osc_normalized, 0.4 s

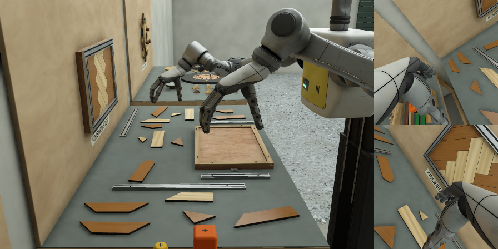R 643 -263 191, 15 -12 -98, 94 32 10, 104, tips 9 -10 133, 25 112 135, 6 113 135, -11 113 131. L 501 452 317, 0 0 -100, -100 0 0, 104, tips 9 10 133, 25 -112 135, 7 -113 135, -11 -113 131. Base. Camera 651 1210 579, -6 -94 -32, -100 7 -2

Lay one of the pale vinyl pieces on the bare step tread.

[-0.111, -0.069, -0.083, 0.011, 0.131, -0.098, -1.00, 0.000, 0.000, 0.000, 0.000, 0.000, 0.000, 0.000, 0.000, 0.000, 0.000, 0.000, 0.000, 0.000, 0.000, 0.000, 0.000, 0.000, 0.000, -1.00, 0.000, 0.000, 0.000, 0.000, 0.000, 0.000, 0.000, 0.000, 0.000, 0.000, 0.000, 0.000, 0.000, 0.000, 0.000]
